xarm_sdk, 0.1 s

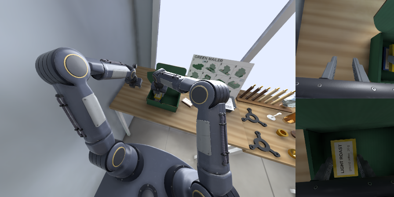R 556 107 848, 21 -1 -98, -3 -100 0, 54. L 537 281 900, 43 1 -90, 1 -100 0, 35. Base. Camera 44 26 1447, 58 20 -79, 32 -95 0
right.set_servo_cartesian([555.7, 107.0, 848.2, -180.0, -11.8, -1.6])
right.set_gripper_position(421)
left.set_servo_cartesian([536.5, 280.5, 900.3, -179.8, -25.3, 0.5])
left.set_gripper_position(269)
base.move(0.0, 0.0, 0.0)

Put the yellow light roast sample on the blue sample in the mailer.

right.set_servo_cartesian([555.2, 106.9, 822.9, -179.8, -12.1, -1.8])
right.set_gripper_position(399)
left.set_servo_cartesian([536.6, 280.6, 900.2, -179.8, -25.3, 0.5])
